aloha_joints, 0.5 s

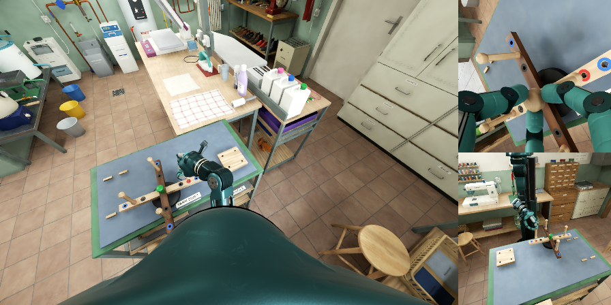R joints -4 -4 136 49 -65 158, 433 179 225, 34 58 -74, -63 -44 -64, 17, tips 0 -16 152, 15 8 151, -15 9 152. Torso joints 758. Base. Camera 102 -3 793, 57 -3 -82, -5 -100 0
[-0.062, -0.064, 2.379, 0.849, -1.142, 2.764, 0.11, 0.000, -0.016, 0.152, 0.015, 0.008, 0.151, -0.015, 0.009, 0.152, 0.758, 0.000, 0.000, 0.000]

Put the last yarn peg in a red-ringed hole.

[-0.031, -0.108, 2.277, 0.951, -1.064, 2.652, 0.02, 0.000, 0.004, 0.141, -0.011, -0.006, 0.133, 0.011, -0.007, 0.133, 0.758, 0.000, 0.000, 0.000]
